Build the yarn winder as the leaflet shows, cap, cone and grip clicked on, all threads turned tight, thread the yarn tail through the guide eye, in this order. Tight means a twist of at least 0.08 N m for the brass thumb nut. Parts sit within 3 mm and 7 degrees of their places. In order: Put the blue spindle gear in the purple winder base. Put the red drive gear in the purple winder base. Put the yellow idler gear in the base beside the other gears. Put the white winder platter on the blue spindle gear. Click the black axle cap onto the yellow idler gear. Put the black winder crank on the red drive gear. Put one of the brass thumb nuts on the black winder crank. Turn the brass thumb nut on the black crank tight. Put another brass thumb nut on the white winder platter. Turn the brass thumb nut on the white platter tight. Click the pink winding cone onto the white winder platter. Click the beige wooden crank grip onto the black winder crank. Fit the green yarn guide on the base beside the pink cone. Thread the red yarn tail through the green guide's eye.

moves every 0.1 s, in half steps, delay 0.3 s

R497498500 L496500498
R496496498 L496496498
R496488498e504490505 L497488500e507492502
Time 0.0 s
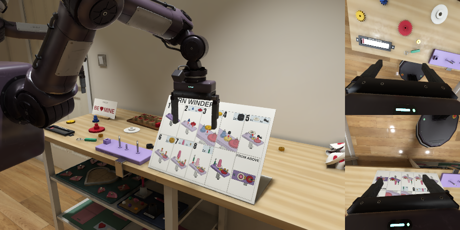C516 R512562428500600500412500547110e461482372 L375562565500600500588500453110e321487511

R496476498e504478505 L497478500e505480503
R497466500e504466505 L497468497e504470502
R497458500e502460506 L497460497e506464500
R499450498e501456507 L497452500e507460499
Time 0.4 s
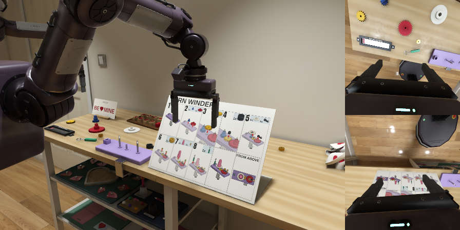C516 R512559428500600500412500547110e461479372 L375559565500600500588500453110e322485511

R497450497e501456507 L497450500e510458499
R496452498e502458506 L496454498e507460499
R497456500e502460506 L496458498e506462500
R497462500e504460505 L496462498e505464503
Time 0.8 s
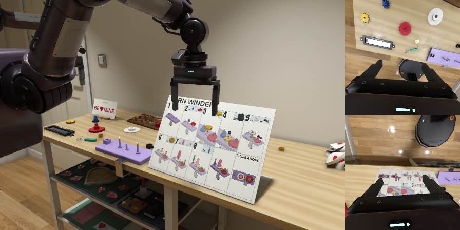C516 R512549428500600500412500547110e461470372 L375549565500600500588500453110e322475511

R496458498e502458506 L499458498e507462502
R496458498e504460505 L499460498e507462502
R499458498e504460505 L496460498e506462500
R499460498e504460505 L496462498e504464502
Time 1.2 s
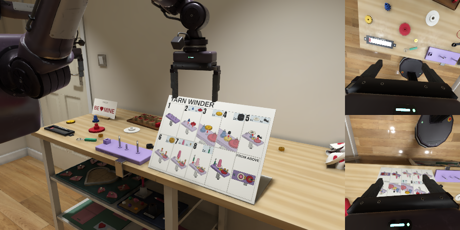C516 R512540428500600500412500547110e461460372 L375539565500600500588500453110e322466511

R496458498e504460505 L496460498e505462503
R496458498e504460505 L496460498e507462502
R497458500e502460506 L496458498e507462502
R497460500e502460506 L499460498e507464502
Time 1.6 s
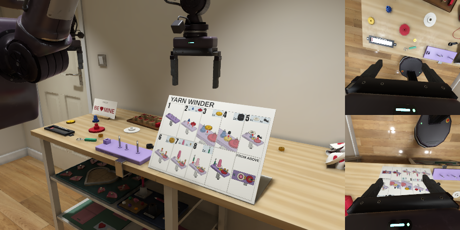C516 R512531428500600500412500547110e461451372 L375531565500600500588500453110e322457511

R496460498e504460505 L499462498e507464502
R496460498e504460505 L496462498e505462503
R496458498e504458505 L496458498e504462502
R496456498e502458506 L496456498e507460502
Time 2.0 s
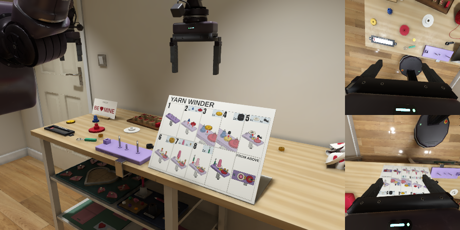C516 R512522428500600500412500547110e461442372 L375522565500600500588500453110e322448511

R497458500e505460506 L496460498e507462502
R497464500e507462505 L496466498e505464503
R496474498e508468503 L497476500e502470506
R496484498e505482503 L497486500e504484505
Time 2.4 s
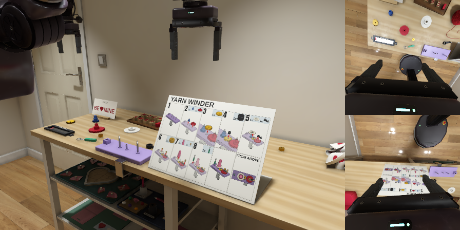C516 R512514428500600500412500547110e461435372 L375513565500600500588500453110e322441511

L496494498
hold
hold
hold
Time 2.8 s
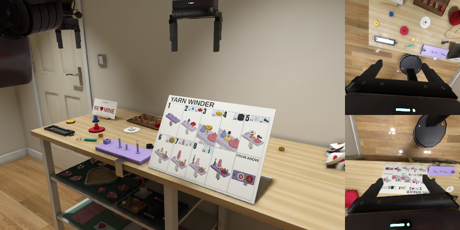C516 R512509428500600500412500547110e461429371 L375509565500600500588500453110e322435511

L504524489500506500500
L514554480500514500494
L522580473500518500500
L525594468502522499490e500532524
L527600467500524497500e505540527
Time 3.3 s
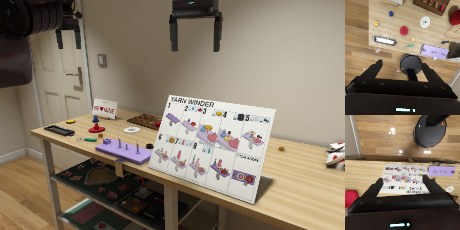C516 R512509428500600500412500547110e461429371 L376511564500600500587500452110e321436512

L527600464499524498496e511554535
L528602463500526500500e517560535
L530602464502526499496e522564531
L528602465502524499500e526566528
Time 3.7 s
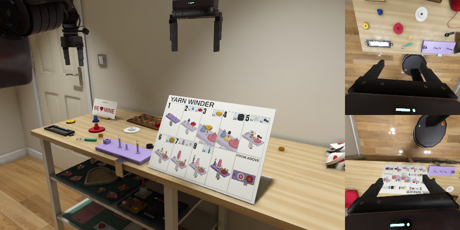C516 R512509428500600500412500547110e461429372 L382532558500600500578500438100e320443517

L528602465499524498496e531570524
L528602465499524498500
L528602465502524499496
L528600465502524499500
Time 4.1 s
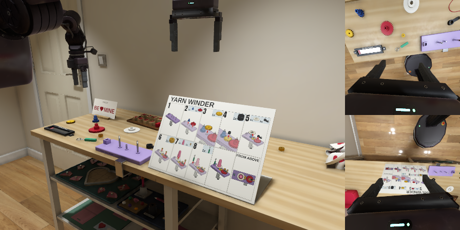C516 R512509428500600500412500547110e461429371 L389555550500600500565500424092e324457524

L528600465502526499500e545568504
L528600465502524499500e548570498
L527596467500522500500
L522580473500520500500
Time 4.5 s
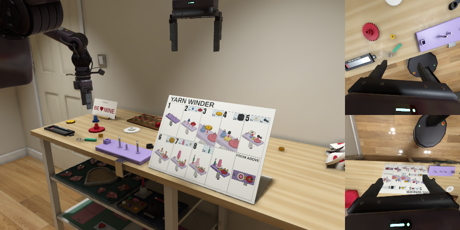C516 R512509428500600500412500547110e461429371 L397581542500600500547500412084e336475527

L516558479500516497500
L507530486
hold
hold
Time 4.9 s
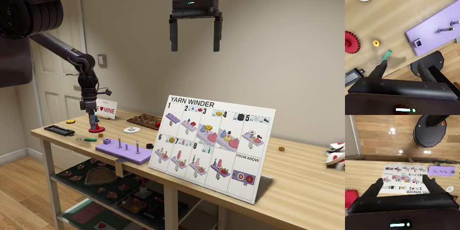C516 R512509428500600500412500547110e461429371 L403601535500600500532500405084e345487525

L497496500500500500500
hold
B501504499
B504511498
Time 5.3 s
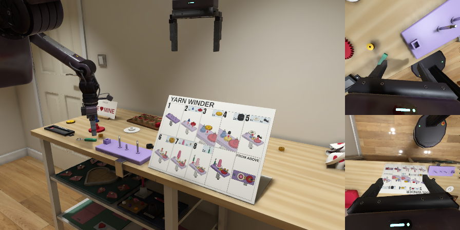C516 R512509428500600500412500547110e461429371 L404604534500600500530500405084e345487525

B507518497
B510526497
B512533496
B515539494
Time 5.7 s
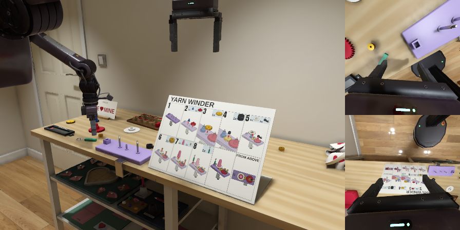C516 R511509429499600500412499547110e460429373 L403603535500600500529500404084e344487527

B517545493
B518550493
B520554492
B522557491
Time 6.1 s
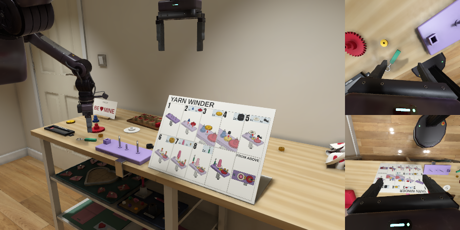C516 R501509439500600500412500548110e449429383 L394603546500600500528500404084e335487538

B523561491
B523563491
L497500500 B524564491
B524564490
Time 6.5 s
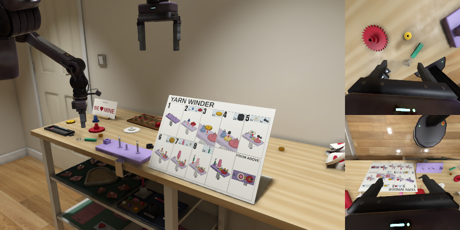C516 R482509456500600500414500551110e426429405 L379603567500600500525500403084e318487564

B524564490
B524563491
B523560491
B521557491
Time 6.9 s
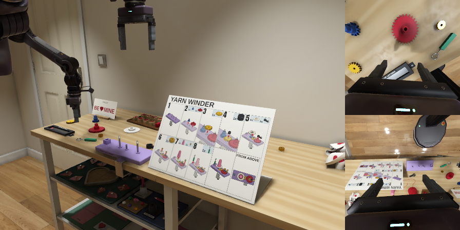C516 R463509476500600500415500553110e406429426 L363604590500600500523500403084e302487588

B520553492
B518548493
B516543494
B514537494
